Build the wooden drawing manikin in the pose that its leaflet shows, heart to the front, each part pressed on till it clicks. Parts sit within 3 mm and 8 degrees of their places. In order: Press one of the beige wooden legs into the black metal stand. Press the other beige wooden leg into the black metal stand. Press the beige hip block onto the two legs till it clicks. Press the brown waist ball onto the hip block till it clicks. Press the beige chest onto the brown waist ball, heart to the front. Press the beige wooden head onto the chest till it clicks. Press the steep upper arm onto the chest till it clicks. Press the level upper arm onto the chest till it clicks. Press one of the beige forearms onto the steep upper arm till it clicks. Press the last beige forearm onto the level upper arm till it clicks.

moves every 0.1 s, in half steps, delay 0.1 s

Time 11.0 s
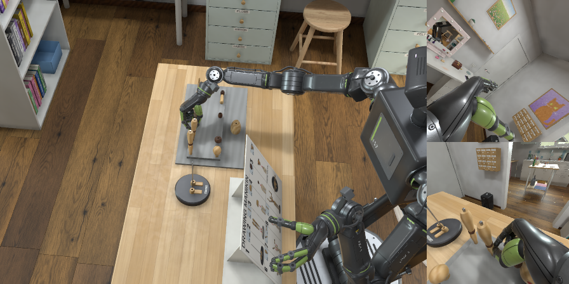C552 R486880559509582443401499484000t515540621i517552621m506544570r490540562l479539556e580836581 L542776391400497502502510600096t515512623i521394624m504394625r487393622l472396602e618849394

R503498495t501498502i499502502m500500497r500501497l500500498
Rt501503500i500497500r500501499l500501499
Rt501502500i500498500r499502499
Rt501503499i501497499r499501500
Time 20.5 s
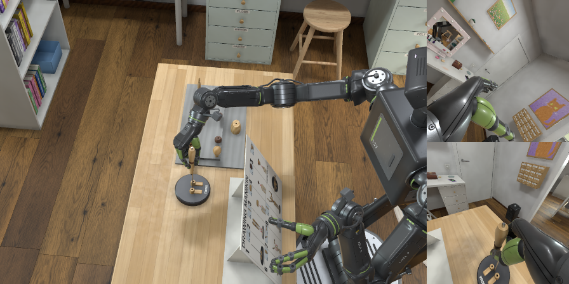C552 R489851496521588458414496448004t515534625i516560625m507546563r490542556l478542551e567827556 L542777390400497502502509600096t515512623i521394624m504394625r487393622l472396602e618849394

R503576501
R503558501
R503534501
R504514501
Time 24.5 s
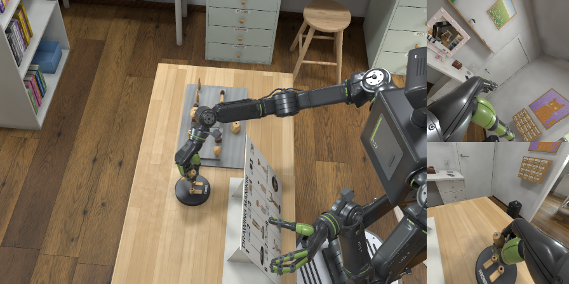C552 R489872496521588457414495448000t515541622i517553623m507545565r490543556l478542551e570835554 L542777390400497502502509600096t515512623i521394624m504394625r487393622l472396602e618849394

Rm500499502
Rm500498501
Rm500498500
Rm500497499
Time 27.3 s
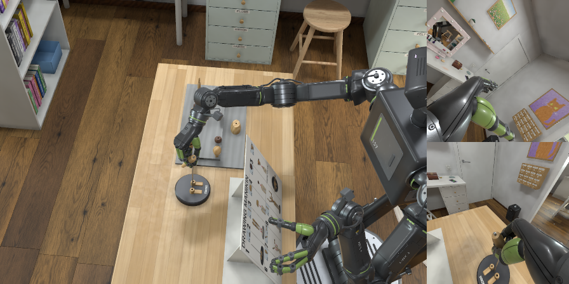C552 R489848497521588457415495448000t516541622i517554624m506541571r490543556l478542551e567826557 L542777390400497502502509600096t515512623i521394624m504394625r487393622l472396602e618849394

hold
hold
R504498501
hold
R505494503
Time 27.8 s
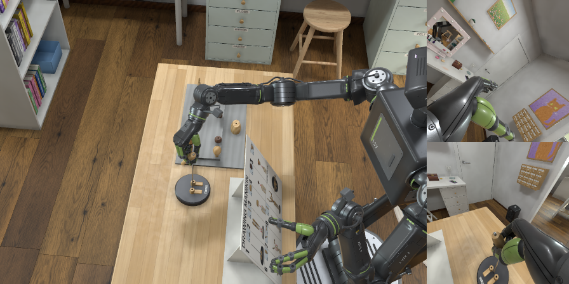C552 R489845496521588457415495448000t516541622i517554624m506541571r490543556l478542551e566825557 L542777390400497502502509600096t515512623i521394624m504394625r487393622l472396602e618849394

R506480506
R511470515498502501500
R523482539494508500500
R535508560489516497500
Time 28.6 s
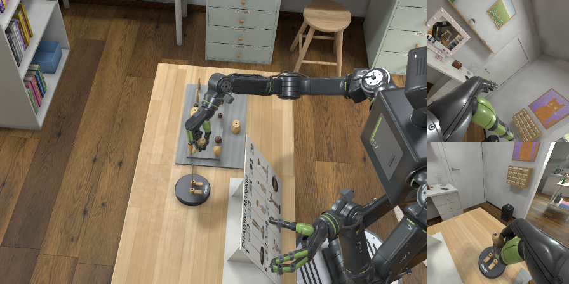C552 R497845512516583446408492462000t516541622i517554624m506541571r490543556l478542551e577835576 L542777390400497502502509600096t515512623i521394624m504394625r487393622l472396602e618849394

R520520565484522495500
R510520566484522495500
R499520565484524497500
R492520563484524497500
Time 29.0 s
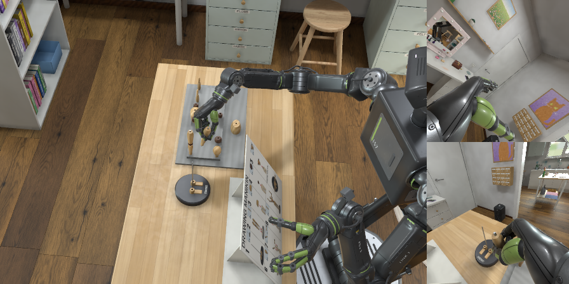C552 R501850526508575434402493480000t516541622i517554624m506541571r490543556l478542551e588841588 L542777390400497502502509600096t515512623i521394624m504394625r487393622l472396602e618849394

R484518562484524497500
R475520562484524497500
R470520564484524497500
R465522563486524496500
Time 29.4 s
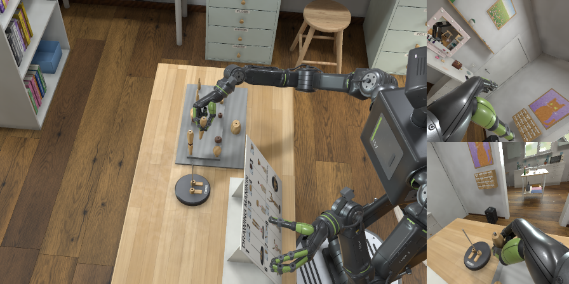C552 R497854540497566425400494499000t516541622i517554624m506541571r490543556l478542551e595844592 L542777390400497502502509600096t515512623i521394624m504394625r487393622l472396602e618849394

R466528559486522496500
R472534551489518497500
R486540529493512498500
R497540509
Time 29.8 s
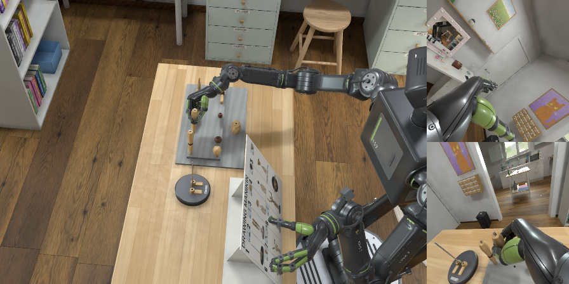C552 R488860553486558420401498516000t516541622i517554624m506541571r490543556l478542551e594846591 L541777390400497502502509600096t515512623i521394624m504394625r487393622l472396602e618849394

R502526499500502500500
hold
hold
hold
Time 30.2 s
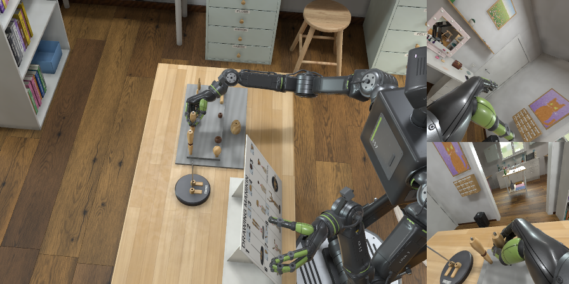C552 R488866554484557419402499518000t516541622i517554624m506541571r490543556l478542551e595848589 L542777390400497502502509600096t515512623i521394624m504394625r487393622l472396602e618849394

hold
R501496497
hold
hold
R503496497
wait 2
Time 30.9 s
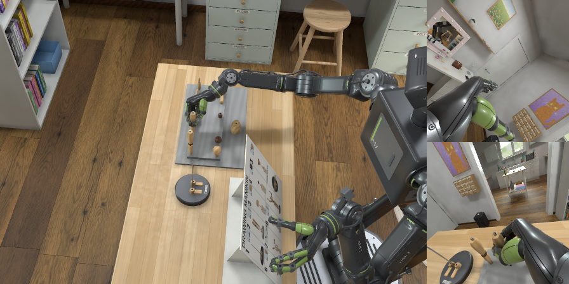C552 R487866554484557419402499518000t516541622i517554624m506541571r490543556l478542551e595848589 L541777390400497502502509600096t515512623i521394624m504394625r487393622l472396602e618849394

R501500497499500498500
R501502497498500494500
R501504496500500494500
R499504496501500496500
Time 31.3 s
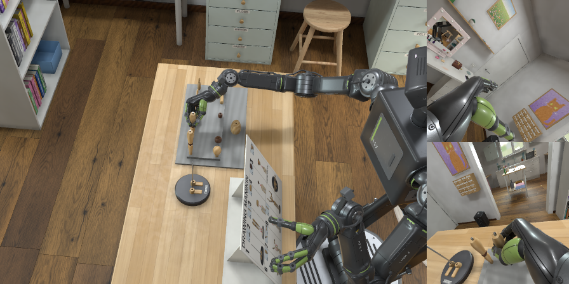C552 R487867554485557419402501518000t516541622i517554624m506541571r490543556l478542551e594847589 L542777390400497502502509600096t515512623i521394624m504394625r487393622l472396602e618849394

R501504497
R504502499
R504504499
R502504499
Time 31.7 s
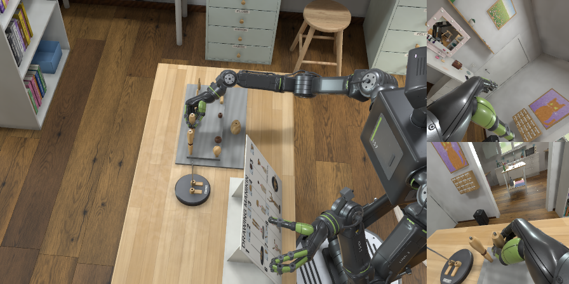C552 R487868554487557419402503518000t516541622i517554624m506541571r490543556l478542551e594847588 L541777390400497502502509600096t515512623i521394624m504394625r487393622l472396602e618849394

hold
hold
hold
R504498499
R504500499
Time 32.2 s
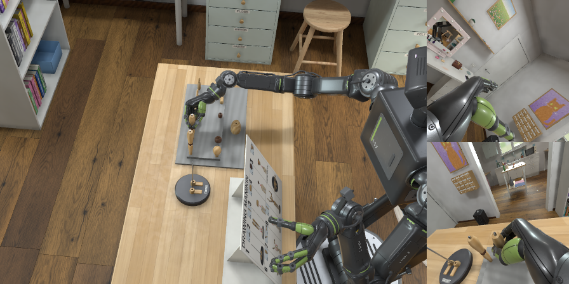C552 R487869554487557419402503518000t516541622i517554624m506541571r490543556l478542551e593847588 L541777390400497502502509600096t515512623i521394624m504394625r487393622l472396602e618849394

R504502499
R501502497
R501502497
R504502499
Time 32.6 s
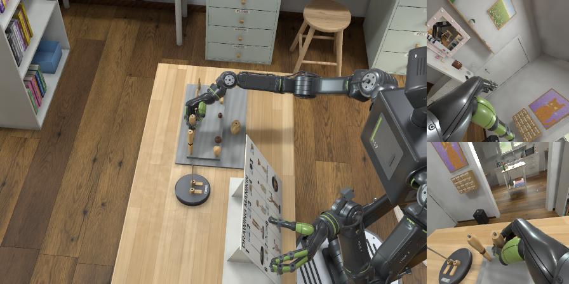C552 R487870554487557419402503518000t516541622i517554624m506541571r490543556l478542551e594848588 L542777390400497502502509600096t515512623i521394624m504394625r487393622l472396602e618849394

R504502499
hold
hold
hold
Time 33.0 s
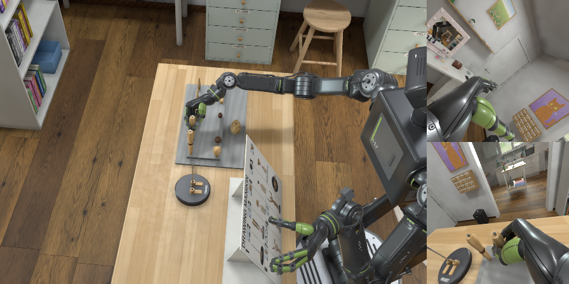C552 R487871554487557419402503518000t516541622i517554624m506541571r490543556l478542551e594848587 L541777390400497502502509600096t515512623i521394624m504394625r487393622l472396602e618849394

hold
Rt500502499i500498499m500499501
Rt500501500i500499500m500500501
Rt500498500i500502500m500501500
Rt500496500i500504500m500501500
Rt500487501i499512501m500501501r500499502l500499501
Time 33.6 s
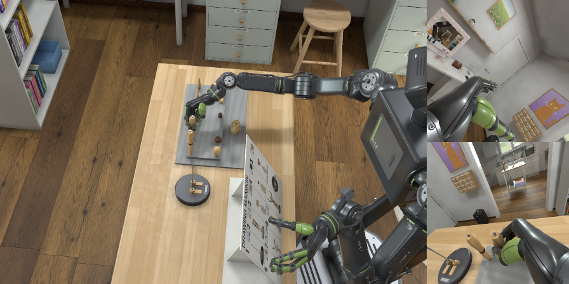C552 R487871554487557419402503518000t515539623i517556624m506542571r490543556l478542551e594848587 L541777390400497502502509600096t515512623i521394624m504394625r487393622l472396602e618849394

Rt500481501i499519501m500501502r500500504l501497503
Ri499515501r500499505l500499504
Rt500491501m500501502r500499503l500499503
Rr500497504l500501504
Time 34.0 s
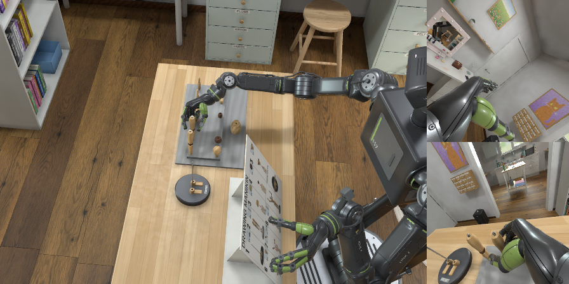C552 R487871554487557419402503518022t515521624i516574625m506543573r490542561l478540554e594848587 L542777390400497502502509600096t515512623i521394624m504394625r487393622l472396602e618849394

Ri499501500r500498504
hold
R502498499r500500502l500500501
hold
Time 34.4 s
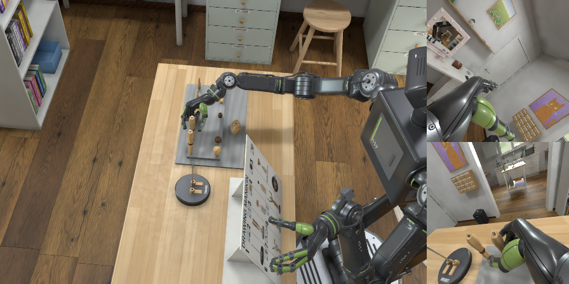C552 R487871554487557419402503518025t515519625i515575625m506543574r490540565l478541558e594848587 L541777390400497502502509600096t515512623i521394624m504394625r487393622l472396602e618849394

Rl500499501
R503496503502498499500
R505496511504496499500
R507496515506494500500l501500501
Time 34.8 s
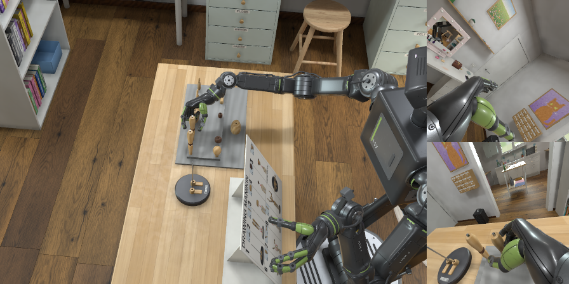C552 R487871554488558419402503517025t515519625i515575625m506543574r490540565l478540559e593848587 L541777390400497502502509600096t515512623i521394624m504394625r487393622l472396602e618849394

R504496511509490501500
R503494510511488501500
R502496508511490501500l500499500
R502496508511490501500r500500501
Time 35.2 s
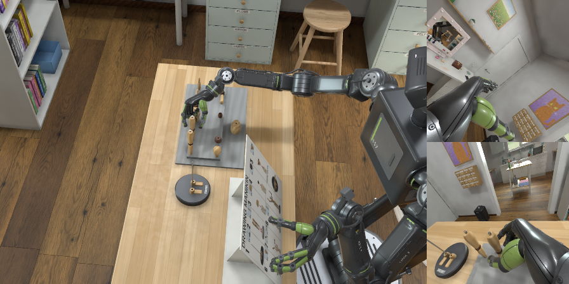C552 R488871557493563423401502510025t515519625i515575625m506543574r490540566l479540559e591845588 L541777390400497502502509600096t515512623i521394624m504394625r487393622l472396602e618849394

R504496507511488501500
R502494508511488501500
R502496508511488501500
R502498506511488503500
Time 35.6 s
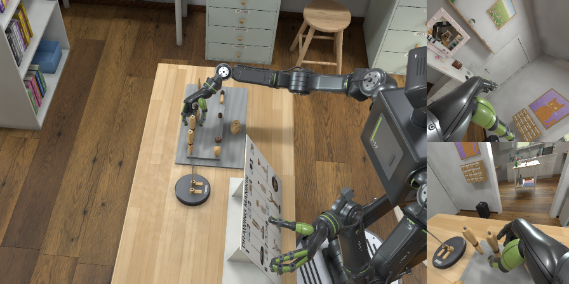C552 R488871559499569428400501502025t515519625i515575625m506543574r490540566l478539559e588842587 L542777390400497502502509600096t515512623i521394624m504394625r487393622l472396602e618849394

R500498506511490503500
R497498505513490500500
R495498504511488501500
R494500502511488501500
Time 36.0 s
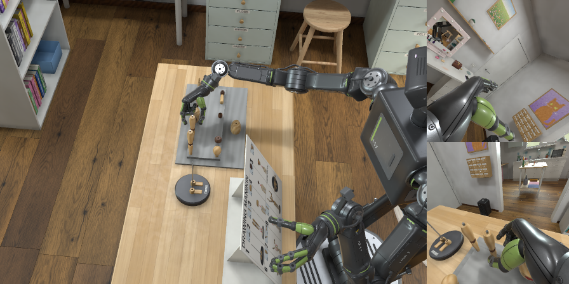C552 R487872561504575434400500493025t515519625i515575625m506543574r490540566l478539559e585838586 L542777391400497502502509600096t515512623i521394624m504394625r487393622l472396602e618849394

R494500502511490501500
R494498502511490501500
R494498502511490501500
R498498501509492501500
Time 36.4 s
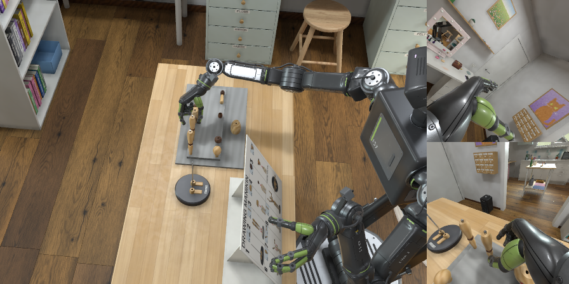C552 R485872562509580440401500485025t515519625i515575625m506543574r490540566l478539559e579833582 L541777390400497502502509600096t515512623i521394624m504394625r487393622l472396602e618849394

R502498499504496501500
hold
hold
hold
R508512487t500506500i500496501
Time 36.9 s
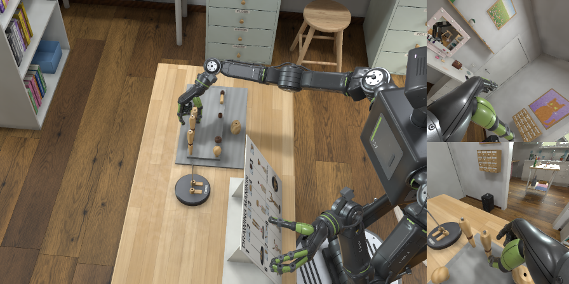C552 R485873563510581443402500482025t515519625i515575625m506543574r490540566l478539559e577831581 L542777390400497502502509600096t515512623i521394624m504394625r487393622l472396602e618849394

R511528476
R511532474499500503500t500505500i500495500
R508524479i500496499
R506514486t500506499i501492499m500500498r500501498l501501499
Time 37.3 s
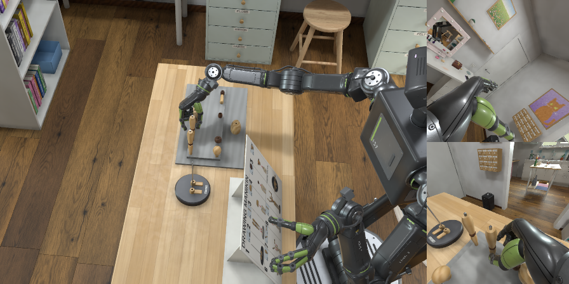C552 R486878559510581443402500482018t515524625i515571626m506543574r490540566l478539559e579835580 L542777390400497502502509600096t515512623i521394624m504394625r487393622l472396602e618849394

Rt500502499i500497499m499500500r500501500l501500500
Rt500506499i501494499m500500498r500501498l500500499
Rt499498500i499501500m500500501r500500501l500500501
Rt499502501i499498501
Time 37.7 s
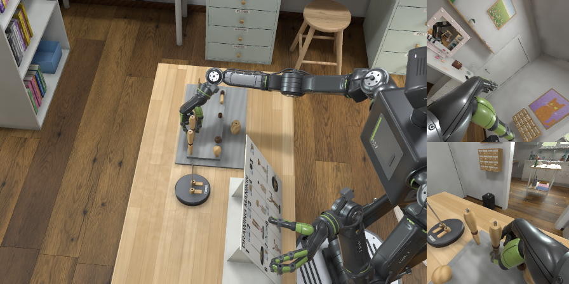C552 R487880557510581443402499482011t516528624i516565625m506543573r490541565l479539559e580837580 L541777390400497502502509600096t515512623i521394624m504394625r487393622l472396602e618849394

Rt499502501
R504498499t500504500i500496500
Rt501505500i501494500
Rt501505500
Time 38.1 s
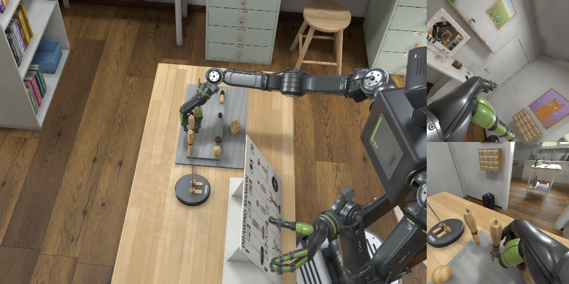C552 R487880557510581443402499482008t515531625i515563626m506543574r490540566l479539560e580837580 L542777390400497502502509600096t515512623i521394624m504394625r487393622l472396602e618849394

Rt500502499i500498499
Rt500506498i500495498m500500499r500500498l500500499
Rt500507497i501493497m500500497r500500497l500500497
Rt501508498i501493498r500500497l501500497
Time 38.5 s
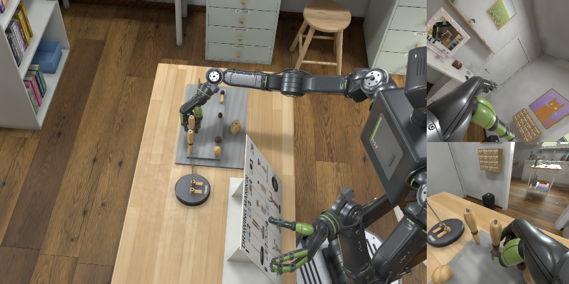C552 R487880557510581443402499482006t515532624i515561625m506543574r490540566l479539560e580837580 L542777390400497502502509600096t515512623i521394624m504394625r487393622l472396602e618849394

Rm500500497r500500497
Rm500500497r500500497l501501498
Rm500500497r500500497l500500498
hold
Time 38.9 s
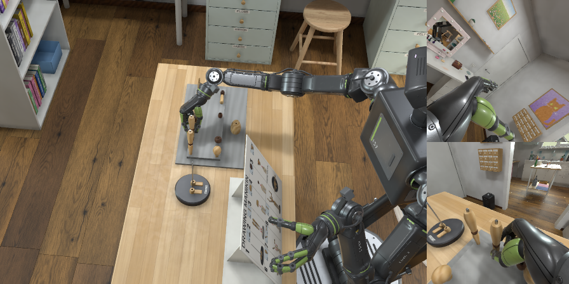C552 R487880557510581443402499482005t515533624i515561625m506544569r490540561l479540555e580837580 L542777390400497502502509600096t515512623i521394624m504394625r487393622l472396602e618849394

Rm500500497r500500497l500500498
hold
R502492499i501492498m500500497r500501498l500501498
R501472497t501508498m500501498
R504450499m500501498r500501499l500501499
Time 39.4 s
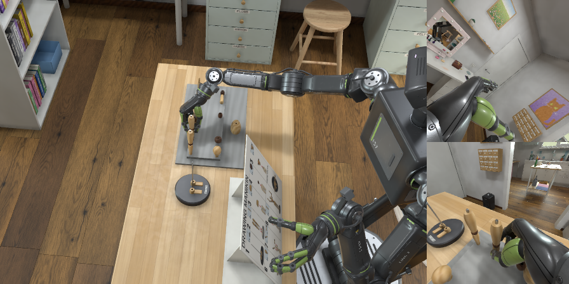C552 R486879557510581442402499482005t515533624i515561625m506544565r490541558l479540553e580837580 L541777390400497502502509600096t515512623i521394624m504394625r487393622l472396602e618849394

R504438499m500501498r499501498l500501499
R502432499500498500500
R501430497
R503430497500498500500r500502499l500501499
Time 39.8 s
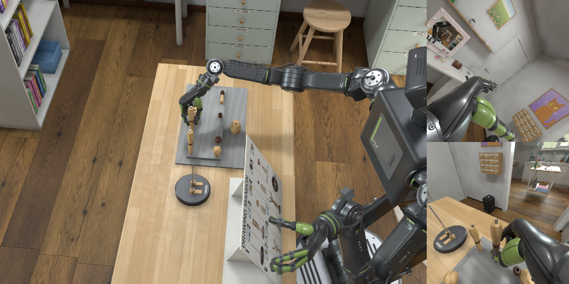C552 R486866557510581443402499482005t515533624i515561625m507545563r490542557l478541552e580834583 L542777391400497502502509600096t515512623i521394624m504394625r487393622l472396602e618849394

R503430495500496500500
R501430491e489466505
R503434482500496500500
R503436476
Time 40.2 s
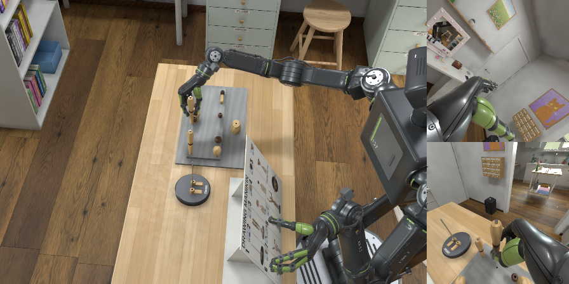C552 R486852556511581443402499479005t515533624i515561625m507545563r490543556l478542551e578828585 L541777390400497502502509600096t515512623i521394624m504394625r487393622l472396602e618849394

R503434457500496500500
R504432438499496503500
R505436421499494503500
R505444408500494500500
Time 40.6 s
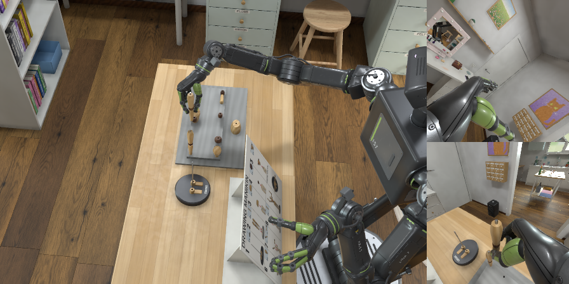C552 R486838546512581443403498477005t515533624i515561625m507545563r490543556l478542551e576824583 L541777391400497502502509600096t515512623i521394624m504394625r487393622l472396602e618849394

R505454400500494500500
R505464396501494502500
R505474394501494502500
R504482392498494501500
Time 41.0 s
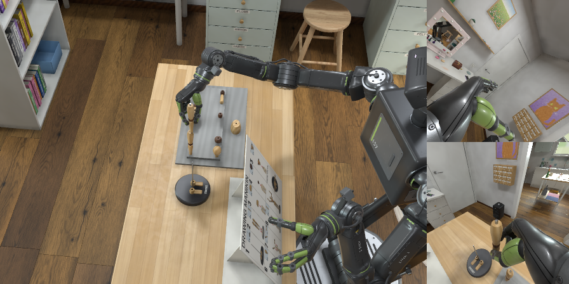C552 R487829524515582444404498472005t515533624i515561625m507545563r490543556l478542551e571822576 L541777390400497502501509600096t515512623i521394624m504394625r487393622l472396602e618849394

R504496392498494501500
R504512398501494502500
R504536417501496502500
R503556442498496501500
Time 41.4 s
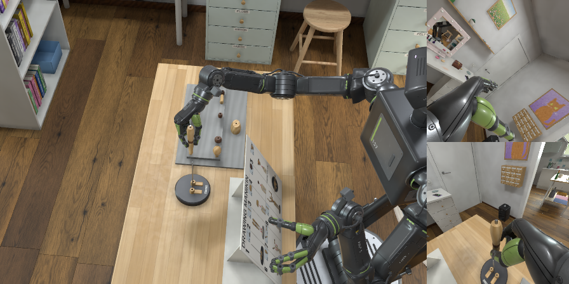C552 R488830501517582445406497467005t515533624i515561625m507545563r490543556l478542551e567822564 L542777390400497502501509600096t515512623i521394624m504394625r487393622l472396602e618849394

R503572470498496501500
R502578487
R503580497501498502500
R504582501501496502500e511528496
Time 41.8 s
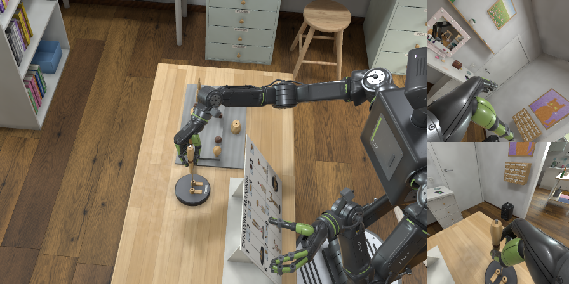C552 R488847494518581445406497465005t515533624i515561625m507545563r490543556l478542551e568830559 L542777390400497502502509600096t515512623i521394624m504394625r487393622l472396602e618849394

R503582501
R501580502500498500500
R502568499
R503550501
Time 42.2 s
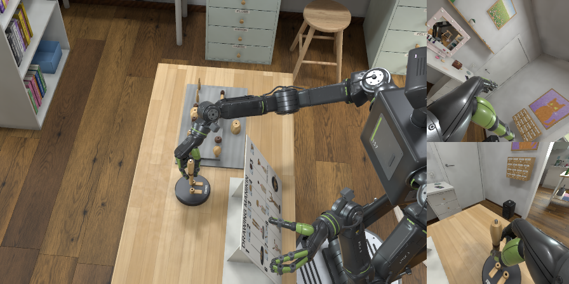C552 R488865495519581445407497463005t515533624i515561625m507545563r490543556l478542551e571836558 L542777390400497502502509600096t515512623i521394624m504394625r487393622l472396602e618849394

R503526501
hold
hold
hold
hold
